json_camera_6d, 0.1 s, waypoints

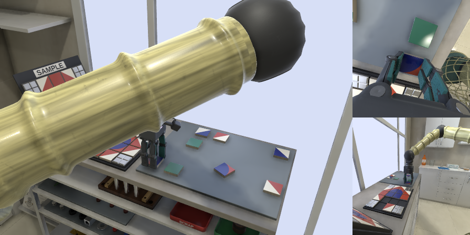R -72 127 974, -1 87 49, -42 45 -79, 48. Camera 630, 1 -87 -50
{"arm": {"position": [-0.072, 0.127, 0.974], "rotation": [0.909, 0.212, -0.360, -0.417, 0.446, -0.791], "gripper": 0.048}}

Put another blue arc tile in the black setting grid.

{"arm": {"position": [-0.094, 0.107, 0.976], "rotation": [0.905, 0.214, -0.367, -0.425, 0.445, -0.788], "gripper": 0.043}}
